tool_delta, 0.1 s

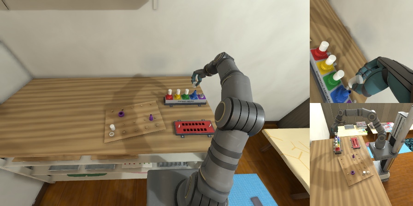R 249 422 581, -2 100 1, -34 -1 94, 14, tips 13 25 104, 19 53 106, 5 51 105. Base. Camera 583, 0 72 70, 100 0 0

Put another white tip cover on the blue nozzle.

R480496521500501501486t502519494i499489496m500492496 B500500500
